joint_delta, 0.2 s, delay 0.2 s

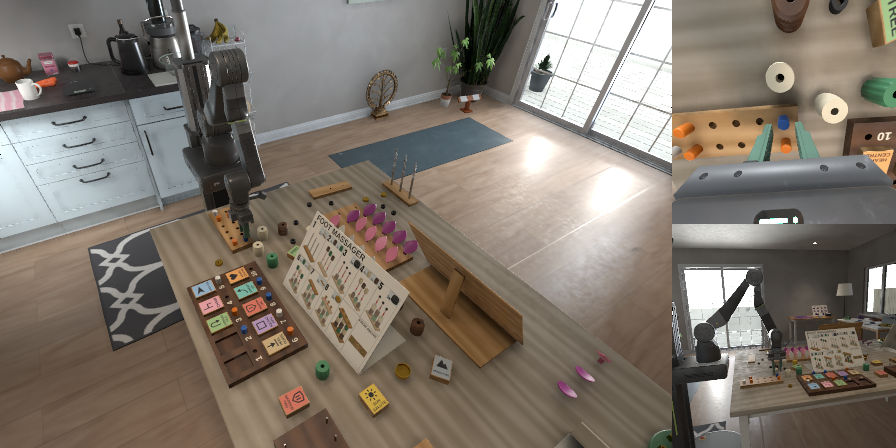R joints 2 52 103 0 25 -92, 473 -77 66, 0 0 -100, 100 1 0, 31. Torso joints 532. Base. Camera 1558 -399 1042, -63 43 -65, 54 84 3

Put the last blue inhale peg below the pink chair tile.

R500532495500473500500 B500500500
